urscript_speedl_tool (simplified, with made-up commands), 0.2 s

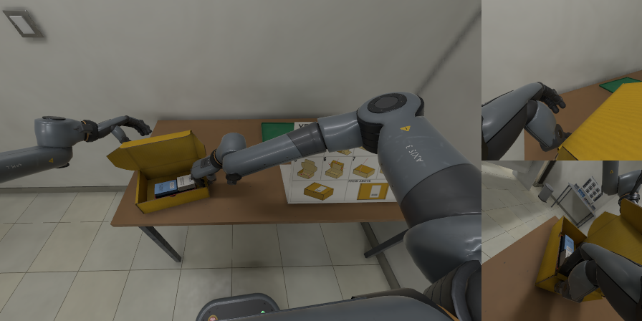R -131 568 388, -3 99 14, -100 -3 -3, 4, tips 15 35 123, 24 52 125, 6 58 124, -14 63 121. L -351 441 494, 59 80 8, -11 18 -98, 52, tips 18 -12 124, 27 -81 125, 6 -81 125, -16 -81 121. Base. Head -7 49. Camera 1378, 0 75 66, 100 0 0

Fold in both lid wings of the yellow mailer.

right: speedl(in_tool([0.014, 0.001, -0.002, 0.03, 0.00, 0.17]), a=5)
right: rq_move(255)
right: set_thumb([0.000, 0.000, 0.000])
right: set_index([0.000, 0.000, 0.000])
right: set_middle([0.000, 0.000, 0.000])
right: set_ring([0.000, 0.000, 0.000])
left: speedl(in_tool([-0.071, -0.062, -0.043, -0.16, -0.07, 0.10]), a=5)
left: rq_move(114)
left: set_thumb([0.000, 0.000, 0.000])
left: set_index([0.000, 0.000, 0.000])
left: set_middle([0.000, 0.000, 0.000])
left: set_ring([0.000, 0.000, 0.000])
set_base([0.000, 0.000, 0.00])
set_head([0.00, 0.00])
